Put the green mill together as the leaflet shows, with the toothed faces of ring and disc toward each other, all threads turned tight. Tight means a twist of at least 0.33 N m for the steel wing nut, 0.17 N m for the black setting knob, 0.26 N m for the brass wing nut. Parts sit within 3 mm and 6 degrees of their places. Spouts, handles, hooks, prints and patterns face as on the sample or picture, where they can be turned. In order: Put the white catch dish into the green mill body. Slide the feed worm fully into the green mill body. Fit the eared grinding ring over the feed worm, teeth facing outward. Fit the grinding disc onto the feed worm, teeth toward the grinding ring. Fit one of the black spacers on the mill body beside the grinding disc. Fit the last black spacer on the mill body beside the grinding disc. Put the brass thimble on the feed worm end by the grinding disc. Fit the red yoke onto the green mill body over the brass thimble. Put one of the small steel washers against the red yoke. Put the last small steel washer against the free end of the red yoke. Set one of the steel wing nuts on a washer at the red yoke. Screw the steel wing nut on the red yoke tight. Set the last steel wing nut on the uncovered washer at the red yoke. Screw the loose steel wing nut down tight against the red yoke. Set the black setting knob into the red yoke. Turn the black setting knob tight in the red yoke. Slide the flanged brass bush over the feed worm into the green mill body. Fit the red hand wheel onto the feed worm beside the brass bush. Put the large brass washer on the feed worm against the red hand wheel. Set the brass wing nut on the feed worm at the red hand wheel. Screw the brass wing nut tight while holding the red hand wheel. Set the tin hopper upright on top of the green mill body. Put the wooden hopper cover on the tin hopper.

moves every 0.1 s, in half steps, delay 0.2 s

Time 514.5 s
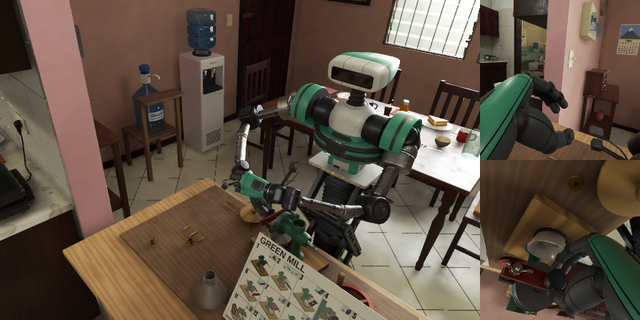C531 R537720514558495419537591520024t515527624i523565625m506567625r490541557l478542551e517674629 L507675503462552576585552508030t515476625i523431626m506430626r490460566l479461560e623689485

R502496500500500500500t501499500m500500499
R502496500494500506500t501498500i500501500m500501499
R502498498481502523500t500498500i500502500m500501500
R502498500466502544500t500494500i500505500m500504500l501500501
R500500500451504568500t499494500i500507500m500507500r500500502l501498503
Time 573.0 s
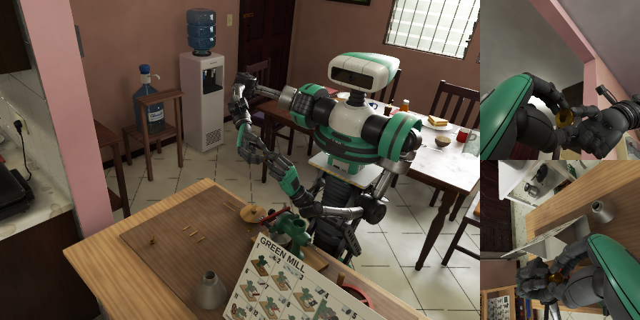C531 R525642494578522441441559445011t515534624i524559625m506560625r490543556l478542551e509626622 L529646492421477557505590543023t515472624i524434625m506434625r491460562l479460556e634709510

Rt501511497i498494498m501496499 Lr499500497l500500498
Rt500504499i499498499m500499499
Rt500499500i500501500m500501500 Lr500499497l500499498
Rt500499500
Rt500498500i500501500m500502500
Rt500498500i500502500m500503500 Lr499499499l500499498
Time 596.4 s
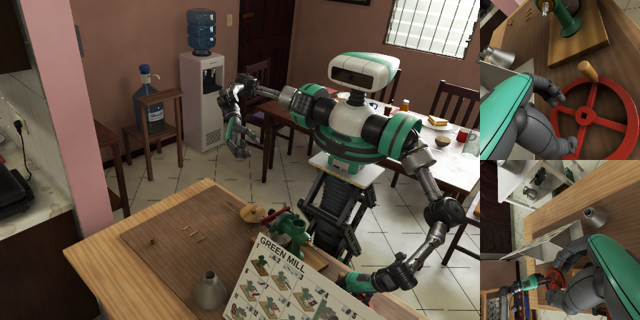C531 R515639502578523441441559445033t515523625i524571625m506571625r490540566l479539559e510629627 L601738430500600500584500445053t515487624i523419625m506419625r490460566l479461560e678681471

L505554516
L502538506
L500518502
hold
hold
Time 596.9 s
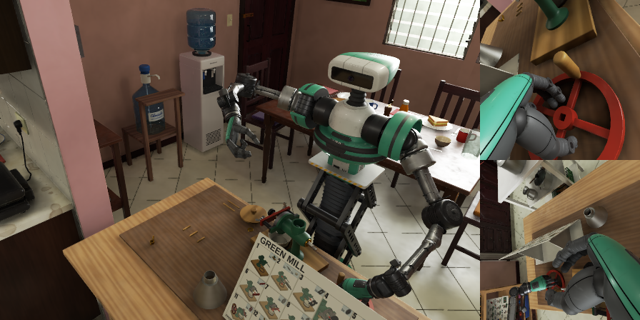C531 R515639502578523441441559445033t515523625i524571625m506571625r490540566l479539559e510629627 L602750433500600500584500445053t515488624i523419625m506419625r490460566l479461560e678685473

L502502500
L500504500
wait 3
Lt500494500i500505500m500505500
hold
Li500505500
Li500504500m500505500
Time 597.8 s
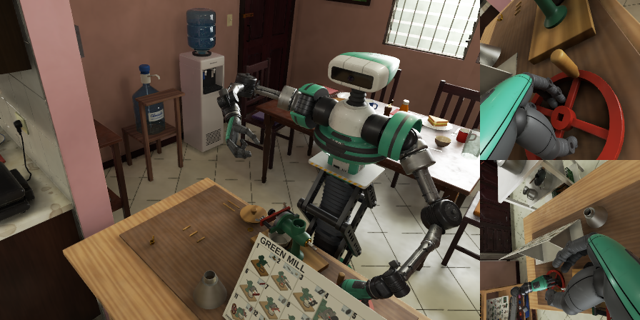C531 R515639502578523441441559445033t515523625i524571625m506571625r490540566l479539559e510629627 L602750433500600500584500445049t515487624i523423625m506423625r490460566l479461560e678685473

Li500504500m500505500
Lt500499500i500504500m500505500
Li500499500m500505500
L502504500m500505500
Lt500499500m500505500
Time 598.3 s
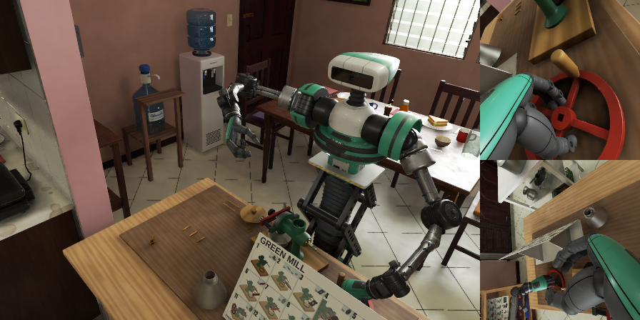C531 R515639502578523441441559445033t515523625i524571625m506571625r490540566l479539559e510629627 L602749433500600500584500445045t515487624i523426625m506427626r490460566l479461560e678685473

Lm500506500
hold
L504504498500500498500m500506499
L504506498m500507499
Lm500504499
Lt500486498i500505499m500507497r500500499l500500499
Lt502472494i499512498m499513495r500500497l500500497
Lt503463489i499516496m499517493l501500497
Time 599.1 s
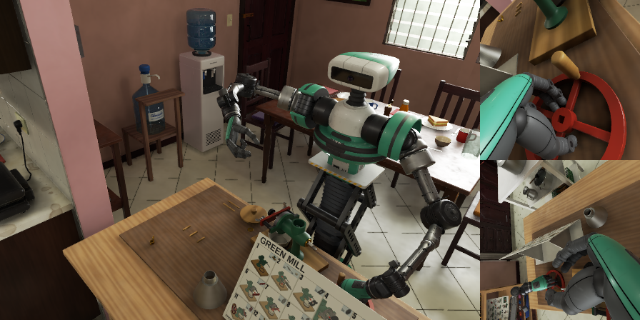C531 R515639502578522441441559445033t515523625i524571625m506571625r490540566l479539559e510629627 L602750433500600500583500445042t515485624i523426625m507430625r490460566l479461560e678685473

Lt503470491i499513497r500500497
Lt503469490i499514497m499518494r500500497l501499498
Lt503468490i499515497r500500497l501500498
Lm499519493r500500497l500500498
Lt503467489m499518493r500500497l500500498
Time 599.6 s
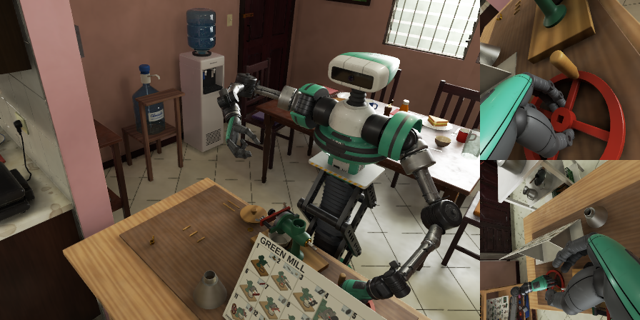C531 R515639502578523441441559445033t515523625i524571625m506571625r490540566l479539559e510629627 L602750433500600500584499445030t515477624i523431625m507434625r490460561l479460556e678685473

hold
Lr500499497l500499498
hold
L500498502
L500490502r499499499l500499499
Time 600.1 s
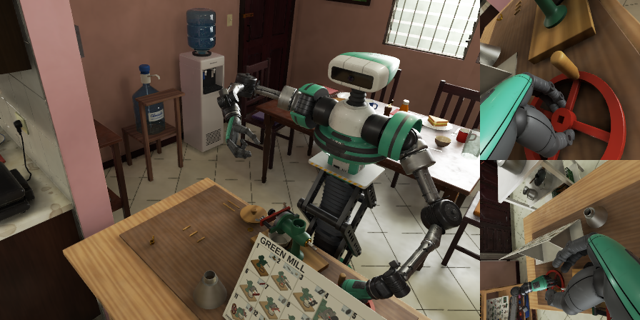C531 R515639502578523441441559445033t515523625i524571625m506571625r490540566l479539559e510629627 L602750433500600500584500445030t516478624i523432625m507434625r491459557l479459552e678685473

L500482500
L500472500
L500466500r500498499l500499499
L500462502
L500454500
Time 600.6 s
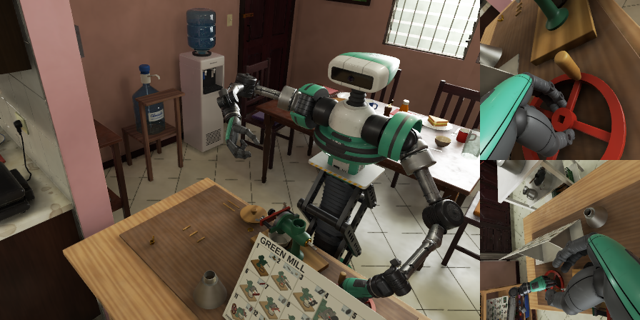C531 R515639501578523441441559445033t515523625i524571625m506571625r490540566l479539559e510629627 L602745433500600500584500445030t516477624i523431625m507433626r490458556l478458551e679683473

L500448500
L500458500
L500476502
hold
hold
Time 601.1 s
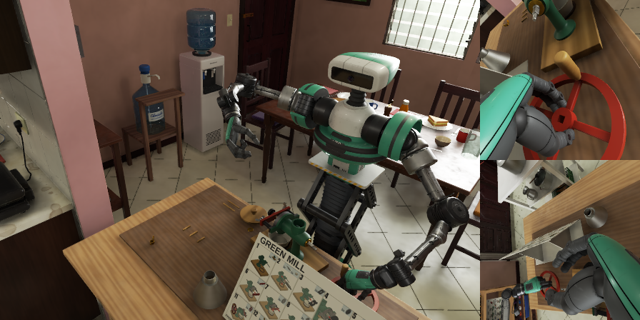C531 R515639501578523441441559445033t515523625i524571625m506571625r490540566l479539559e510629627 L602737433500600500584500445030t516477624i523431625m507433626r490457556l478458551e682681472

L500496500
L498494502506498502500
L494490504514496505500
L490484508522494507500
L489482513529492511500
L487482515533492512500
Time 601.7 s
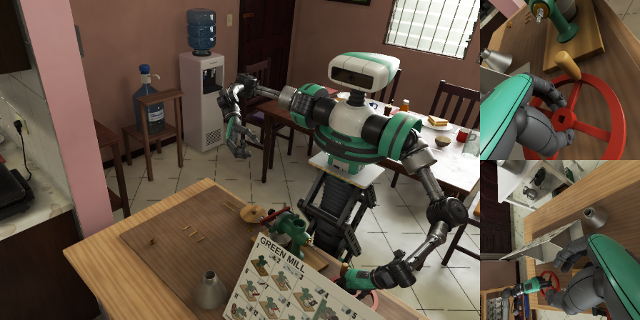C531 R515639501578523441441559445033t515523625i524571625m506571625r490540566l479539559e510629627 L601736434497600509585507448030t516477624i523432625m507433626r490457556l478458551e680682472

L487482515535490512500
L485482515537490512500e478508499
L485484515537490510500
L485484515535490510500
L487484515535490512500
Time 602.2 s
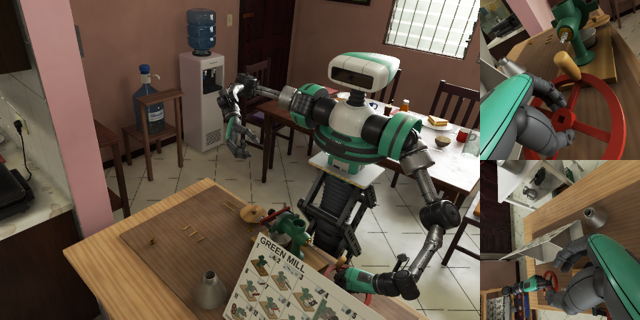C531 R515639501578523441441559445033t515523625i524571625m506571625r490540566l479539559e510629627 L597732439485591538587531461029t515477624i523432625m507433626r490457556l478458551e674684472

L487484515537490512500
L487484515537490512500
L487486515535490512500
L487486517535490512500
L487486517535490512500
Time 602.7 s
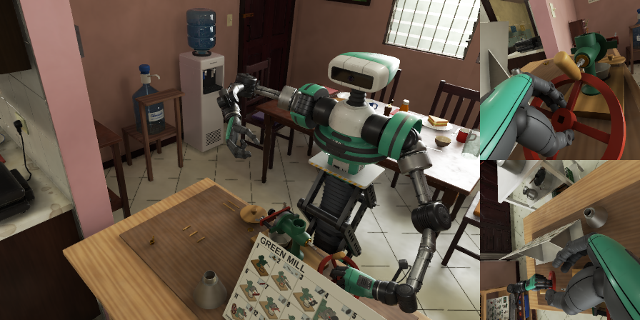C531 R515639501578523441441559445033t515523625i524571625m506571625r490540566l479539559e510629627 L592729444471573562585550482029t515477624i523432625m507434626r490457556l478458551e669689474

L487486517535490510500
L485488517537490510500
L485488517537490512500
L487488519535490512500
L487488519535490512500
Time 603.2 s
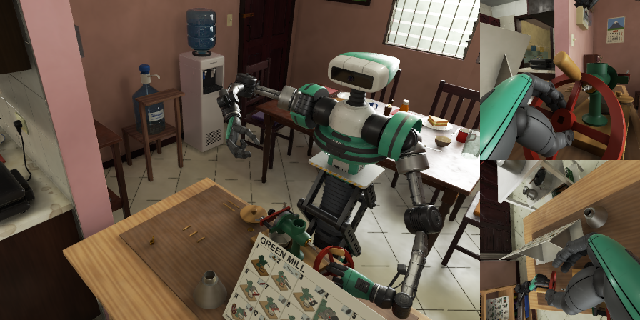C531 R515639501578523441441559445033t515523625i524571625m506571625r490540566l479539559e510629627 L588725448459549577580559505029t514478624i523432625m507434626r490457556l478458551e665694478

L487488521535490512500
L485488521535490512500i499512496m498519491e499522524
L485488521535490512500e501522526
L485488521535490512500e498526534
L487490519533492510500e492530540
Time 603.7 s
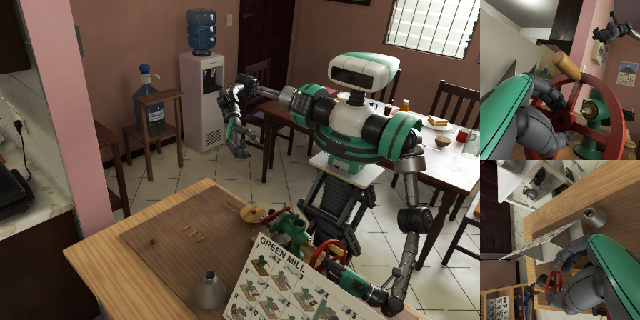C531 R515639501578523441441559445033t515523625i524571625m506571625r490540566l479539559e510629627 L584722453448519583572562531029t514478624i523433625m507434625r490457556l478458551e665700485

L489490517526494509500e492526536
L492492510518494505500
L496494506
L500496502502500502500
hold
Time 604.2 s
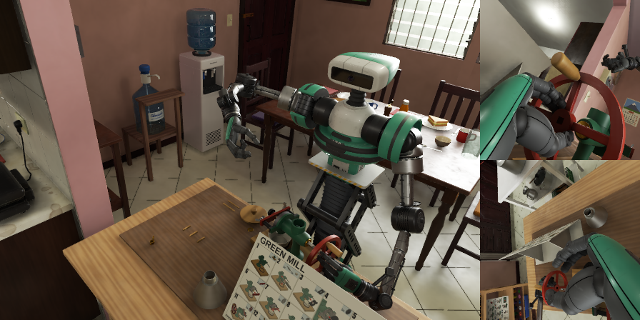C531 R515639501578523441441559445033t515523625i524571625m506571625r490540566l479539559e510629627 L581719457441495581564558550029t514478624i522433625m506434625r490457556l478458551e664705493

hold
hold
L494498510498500496500
L491498518498500492500
L489498525498498490500
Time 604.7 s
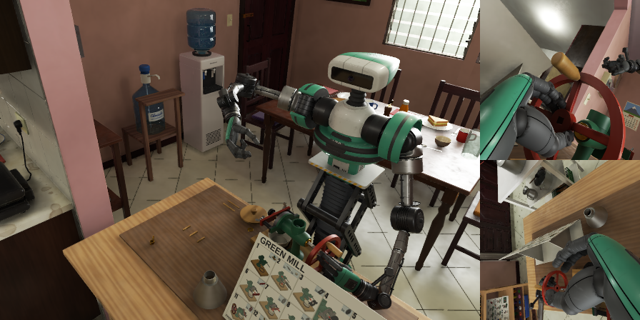C531 R515639501578523441441559445033t515523625i524571625m506571625r490540566l479539559e510629627 L580719458442497581565558549029t514478624i522433625m506434625r490457556l478458551e663705493

L489498523498498492500t506466488i500511497m499518492
L493498514
hold
hold
hold
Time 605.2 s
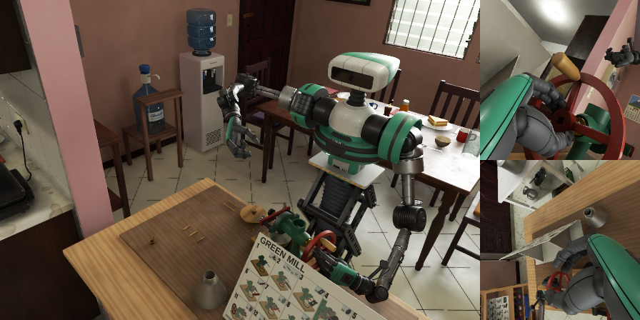C531 R515639501578523441441559445033t515523625i524571625m506571625r490540566l479539559e510629627 L578720461441500581567555549030t514478624i523433625m506434625r490457556l478458551e667706496

L498498504
L496498506502500500500
L494498508
L494496508
hold
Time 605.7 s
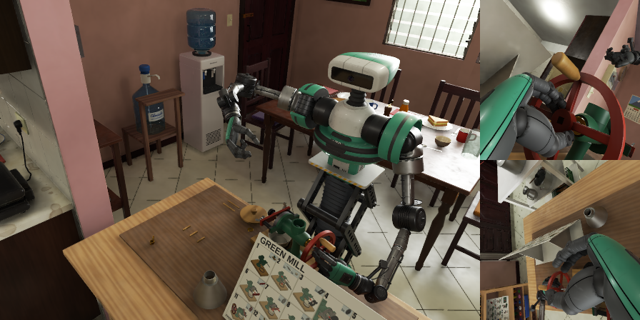C531 R515639501578523441441559445033t515523625i524571625m506571625r490540566l479539559e510629627 L577720462441499581567555550030t514478624i523433625m506434625r490457556l478458551e667707496

hold
hold
L494496510
L487496521
L481498527
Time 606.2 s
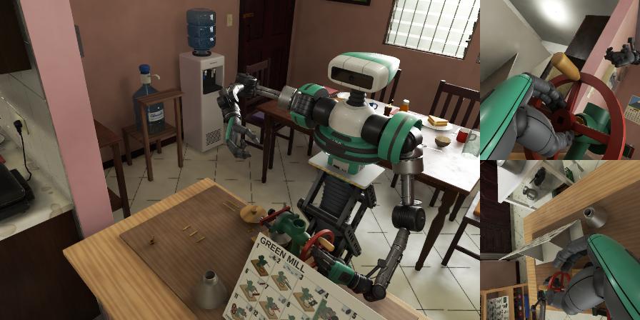C531 R515639501578523441441559445033t515523625i524571625m506571625r490540566l479539559e510629627 L576720464441499581568555550030t514478624i523433625m506434625r490457556l478458551e667707497

L481496525
L487498521
L491498514
L496498508
hold
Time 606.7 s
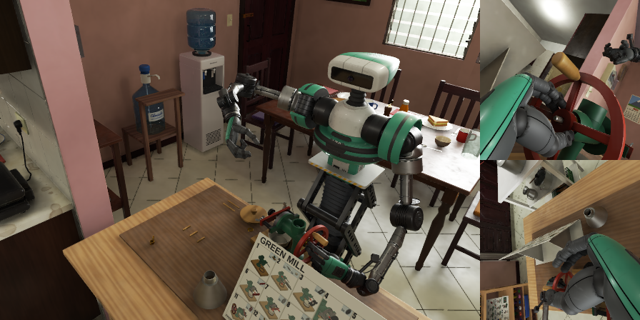C531 R515639502578523441441559445033t515523625i524571625m506571625r490540566l479539559e510629627 L572720469441499581567555550030t514478624i523433625m507434625r490457556l478458551e666709500

hold
hold
L500496502496500506500
L500496502491498512500
L500496502485498519500
L500498502483500523500
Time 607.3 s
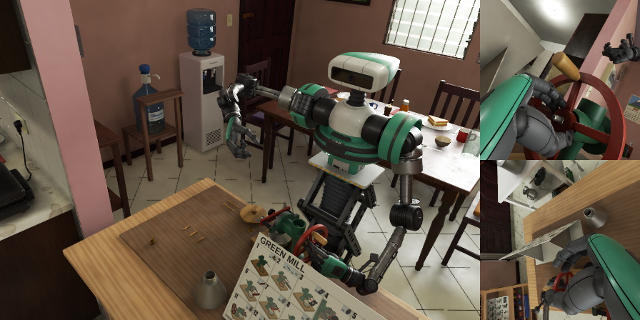C531 R515639501578523441441559445033t515523625i524571625m506571625r490540566l479539559e510629627 L572720469441499581566557549030t514478624i523433625m507434625r490457556l478458551e665709500

L500498502485500521500
L502498502489500517500
hold
L502498500498500504500
hold
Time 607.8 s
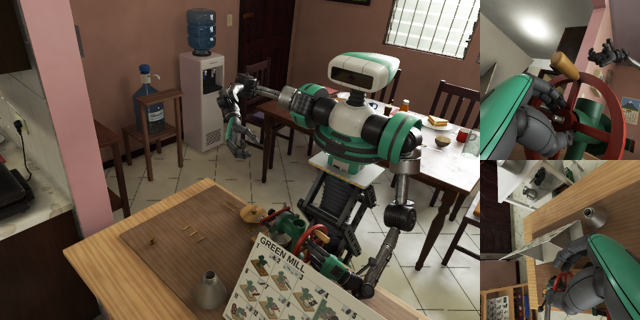C531 R515639501578523441441559445033t515523625i524571625m506571625r490540566l479539559e510629627 L572720469441500581555573541030t515478624i523432625m507434625r490457556l478458551e659709499

hold
L500498502
hold
hold
Lt503474492i500509498m499513495
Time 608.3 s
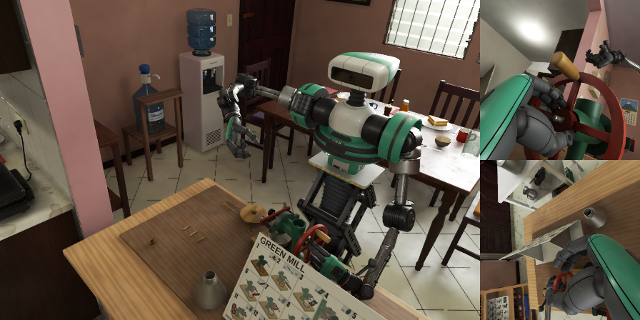C531 R515639501578523441441559445033t515523625i524571625m506571625r490540566l479539559e510629627 L572720469441499580554573541030t515478624i523432625m507434625r490457556l478458551e659709499

Lt501491498i500503499m500505498
Lt500501500i500499500m500499500
Lt500501500i500499500m500499500
Lt500501500i500498500m500498500
Lt500501500i500497500m500498500
Lt501504500i500494500m500493500r500501501l500501501
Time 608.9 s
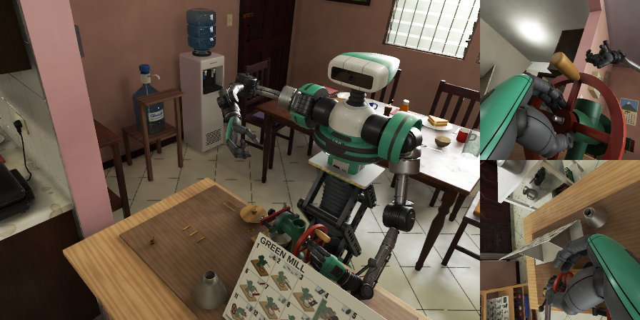C531 R515639502578523441441559445033t515523625i524571625m506571625r490540566l479539559e510629627 L572720469441499581554573541035t515481624i522430625m507432625r490457556l478458551e659709499

Lt501509500i501486500m500488500r500501502l501502504
Lt500506500i501485500r500502506l500501503
Li501489500r500501504l501502505
Li501500500r500503504l500501503
Lt500499500i500505500r500502503l500500503
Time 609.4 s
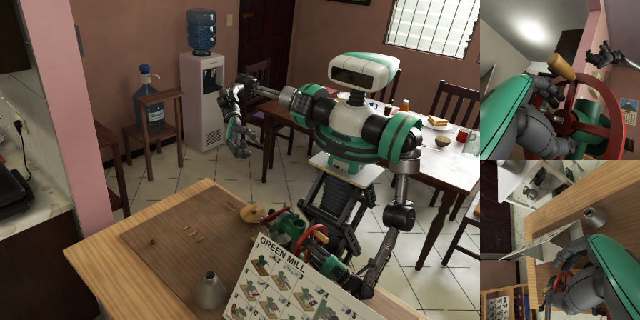C531 R515639502578523441441559445033t515523625i524571625m506571625r490540566l479539559e510629627 L572720469441499581554573541056t515488624i523414625m507420625r490459561l478460555e659709499

L500500500r500501503l500500502
hold
Ll500500501
Lr500499501l501500501
Lr500499501
L502500498r500499501
L511500485r500500501l500501501
L523500469
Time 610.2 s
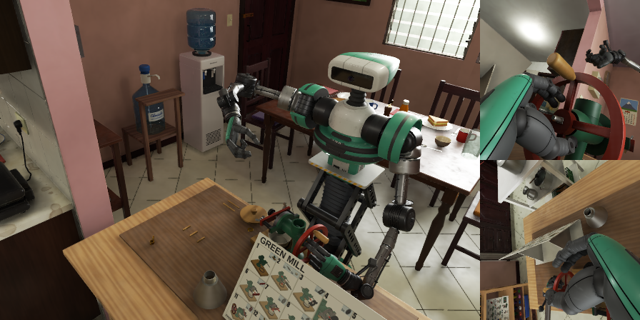C531 R515639502578523441441559445033t515523625i524571625m506571625r490540566l479539559e510629627 L572720469441499581554573541053t515487624i523419625m507420625r490460565l479460559e659709499

L532500454e502484466
L540498448
L542494446
L540486452
L533464472
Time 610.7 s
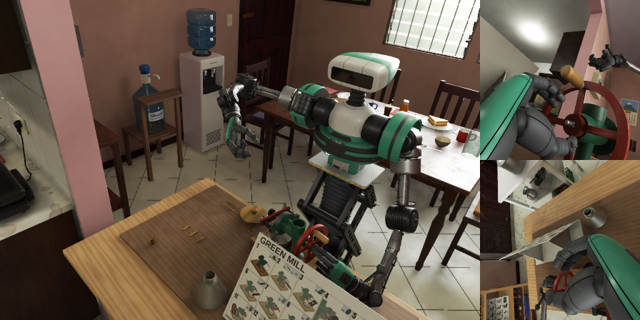C531 R515639501578523441441559445033t515523625i524571625m506571625r490540566l479539559e510629627 L581719458441499580554573541053t515487624i523419625m507420625r490460566l479461560e659705491

L528438495
L523414513e556514531
L523408519e552512534
L515438515500500500500e531506523
L506476506e512502507
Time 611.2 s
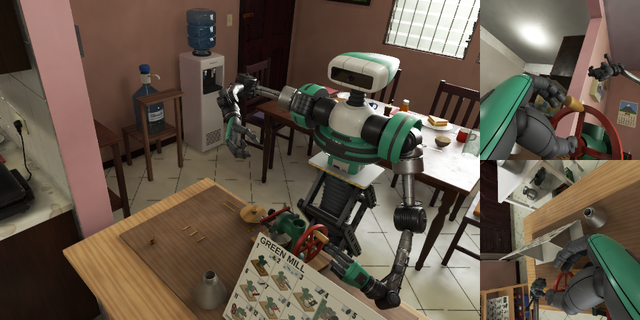C531 R515639502578523441441559445033t515523625i524571625m506571625r490540566l479539559e510629627 L588703456441500581555573540053t515487624i523419625m507420625r490460566l479461560e669706495

hold
hold
hold
hold
Lt500501500i500499500
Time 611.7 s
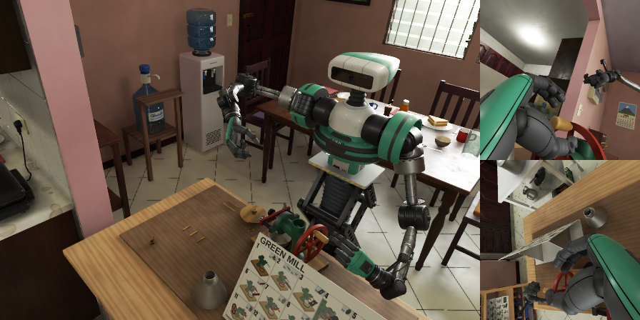C531 R515639501578523441441559445033t515523625i524571625m506571625r490540566l479539559e510629627 L588700457441500581555573541053t515487624i523419625m507420625r490460566l479461560e671706496

Lt500506501i499493502m499511495
Lt500515501i496484501m498526481
Lt500521499i494480499m499533462
Lt500518498i494484497m501523458
Lt500511498i495492498m501510471
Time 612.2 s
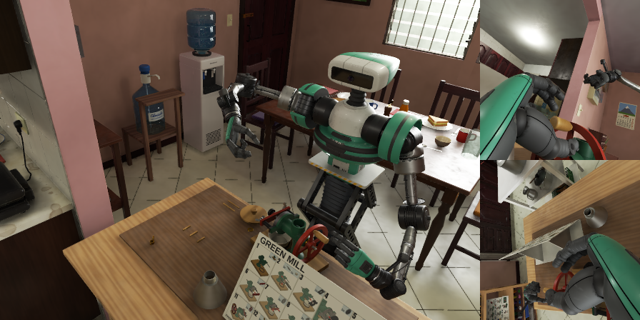C531 R515639502578523441441559445033t515523625i524571625m506571625r490540566l479539559e510629627 L588700457441500581555573541059t515498625i521407627m505440613r490460566l479461560e671706496

hold
Lm500501495
Li500499500
L504476506t500495501i500509501m500500499
L513438513t500489502i500512502
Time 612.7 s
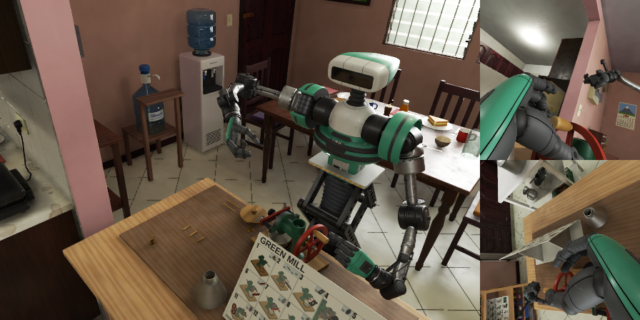C531 R515639502578523441441559445033t515523625i524571625m506571625r490540566l479539559e510629627 L588700457441500581555573541071t515512623i515395624m506457574r490460566l479461560e671706496

L521406519t500488501i500511501e529506523
L523396523t500489499i500510494e525506523
L523396523t500490494i500511489
L523396523t500489487i501512483
L523398521t500489484i501510488
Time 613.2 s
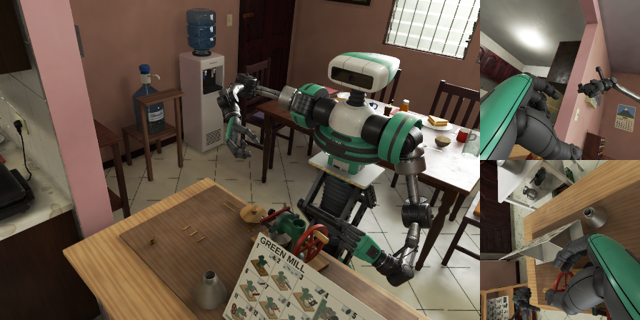C531 R515639502578523441441559445033t515523625i524571625m506571625r490540566l479539559e510629627 L593678462441500580555573540045t515495623i515415620m506456574r490460566l479461560e678706500

L523398521500502500500t501491487i501508493
L519410519i500503498e506496496
L515430515t500497498i500503500e496502500
L508456510t500498500i500501500
L504480504t500495500i501505499m500500499r500499499l500500499
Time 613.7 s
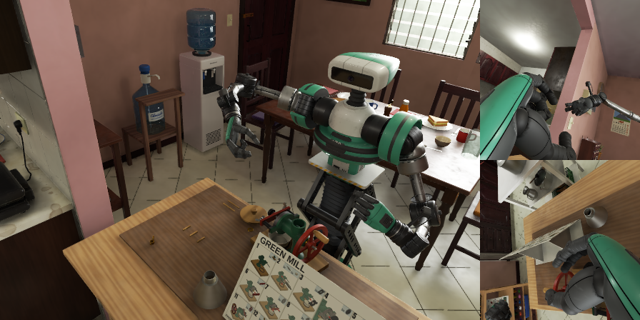C531 R515639502578523441441559445033t515523625i524571625m506571625r490540566l479539559e510629627 L598655467441500581555573540026t516482606i516426608m506456574r490460566l479461560e682705500

L502494500t500498500i500501500m501500500r500499500l500499500
Lt500497499i500503499m500500499
L500500500t501500500i500498501m500500501r500500501
B499498496
Lt500501500l500501500 B494490485
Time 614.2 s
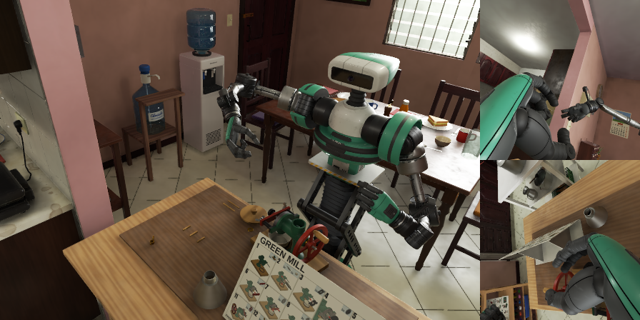C531 R515639502578523441441559445033t515523625i524571625m506571625r490540566l479539559e510629627 L598652467441500581555573540020t516478606i517429607m506456574r490459566l478460560e682705500

Li500499500 B488480471
B483472459
Lm500500499 B481468453
B481468453
B484474461
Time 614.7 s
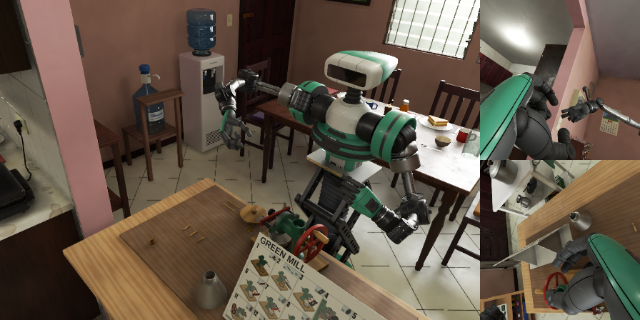C531 R503639530570522432435559453033t515523625i524571625m506571625r490540566l479539559e514629650 L582652485452500588560573533022t516479606i517427608m506456574r490460566l478461560e671705505

B490484474
B496492487
B501489485
B504477471
B505465456
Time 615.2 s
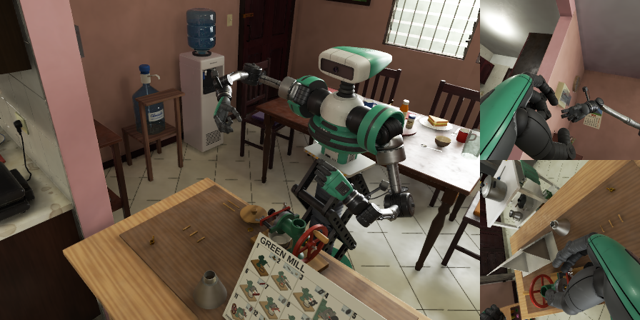C531 R499639546564523427431559458033t515523625i524571625m506571625r490540566l479539559e518629670 L574652495458500591562574528022t516479606i517427608m506456574r490460566l478461560e661705511

B505460451
B504466458
B502480475
hold
hold
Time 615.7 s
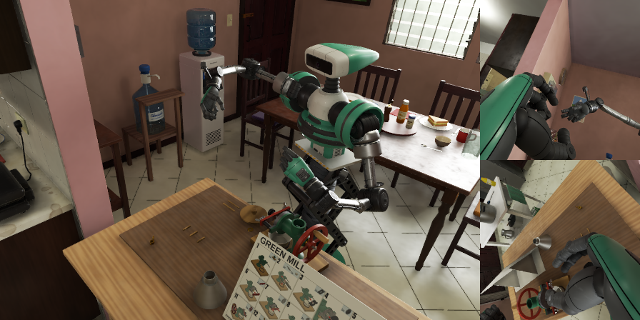C531 R480639580553521418426559468033t515523625i524571625m506571625r490540566l479539559e519629696 L547652520472501596566573518022t516479606i517427608m506456574r490460566l478461560e639705518

hold
hold
hold
hold
hold
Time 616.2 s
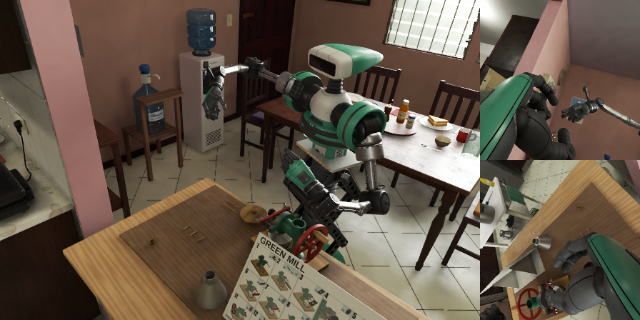C531 R483639575553523419426559468033t515523625i524571625m506571625r490540566l479539559e520629695 L550652515472500596565573519022t516479606i517427608m506456574r490460566l478461560e639705518

hold
hold
hold
L510490510494502504500
L525480517486504509500
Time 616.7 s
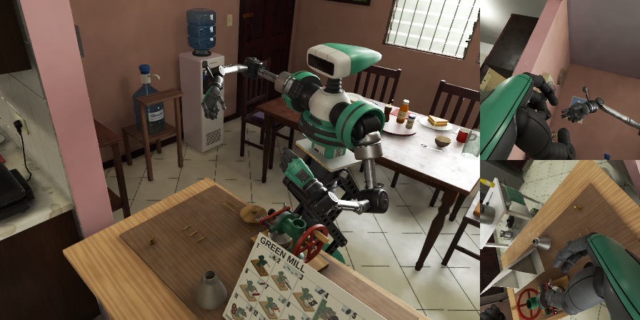C531 R483639575553523419426559468033t515523625i524571625m506571625r490540566l479539559e520629695 L550652515472500596565574519022t516479606i517427608m506456574r490460566l478461560e639705518

L543468522479508513500
L555462525475510517500
L557460527471512519500
L549462526469514521500
L531468523471516521500
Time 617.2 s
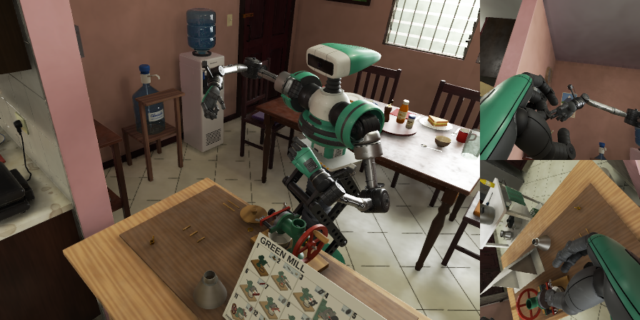C531 R483639576553523419426559468033t515523625i524571625m506571625r490540566l479539559e520629695 L560645521477515596556583501022t516479606i517427608m506456574r490460566l478461560e640703516

L515474521471516521500e472478461
L501482516471518521500
L493486512473518521500
L484490509473518519500
L478494509473518519500
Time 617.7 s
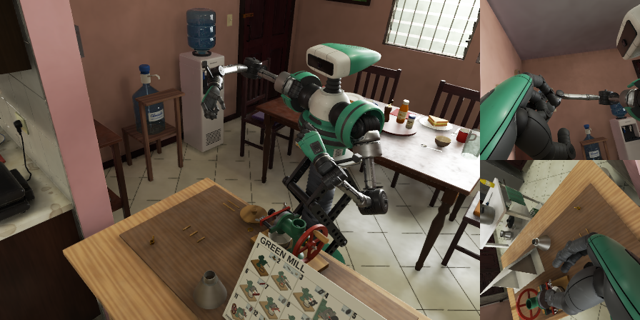C531 R482639576553523419426559468033t515523625i524571625m506571625r490540566l479539559e520629695 L564640526487536592538588471022t516479606i517427608m506456574r490460566l478461560e632698506

L476494509473520521500
L474496509473520521500
L474496509473520519500
L474496509475520519500
L474496509475522519500
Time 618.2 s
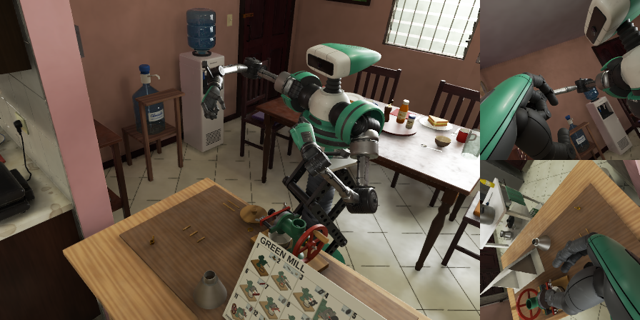C531 R482639576553523419426559468033t515523625i524571625m506571625r490540566l479539559e520629695 L559639528494556582515582445022t516479606i517427608m506456574r490460566l478461560e616689499

L474496509475522519500
L476496509475524519500
L476496509475524519500
L476496509477524517500e450456496
L476496509477526517500e463448488
